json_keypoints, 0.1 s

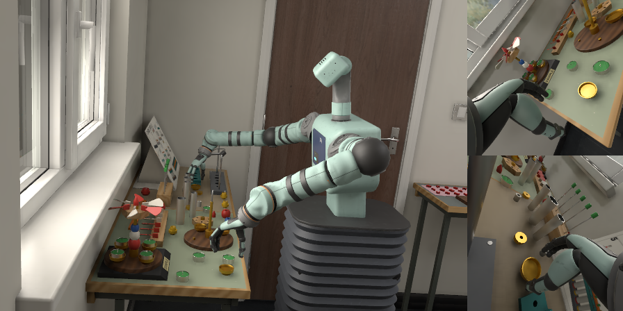R 518 -505 50, 0 0 -100, 70 72 0, 60, tips 13 3 105, 20 76 106, 5 76 105. L 420 381 113, 0 0 -100, -91 42 0, 61, tips 12 -2 105, 20 -76 105, 5 -76 105. Base. Camera 532 1634 689, -8 -97 -23, -99 6 9
{"right": {"points": [517.8, -504.2, 170.4, 489.9, -533.4, 50.5, 545.7, -475.9, 50.3], "thumb": [12.9, 3.1, 104.7], "index": [20.4, 75.8, 105.7], "middle": [5.3, 75.8, 105.1]}, "left": {"points": [420.1, 380.3, 233.4, 383.3, 397.5, 113.5, 456.6, 363.8, 113.4], "thumb": [12.3, -2.4, 104.9], "index": [20.4, -75.5, 105.3], "middle": [5.5, -75.8, 105.3]}, "base": [0.0, 0.0, 0.000]}

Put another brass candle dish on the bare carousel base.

{"right": {"points": [519.0, -503.4, 152.4, 492.9, -530.3, 32.3, 545.2, -475.7, 32.4], "thumb": [12.9, 6.1, 104.7], "index": [20.4, 73.8, 105.7], "middle": [5.3, 71.8, 105.1]}, "left": {"points": [420.1, 380.4, 233.2, 383.4, 397.5, 113.3, 456.6, 363.8, 113.2], "thumb": [12.4, -3.3, 104.9], "index": [20.3, -75.3, 105.3], "middle": [5.4, -75.5, 105.3]}, "base": [0.0, -0.1, 0.000]}
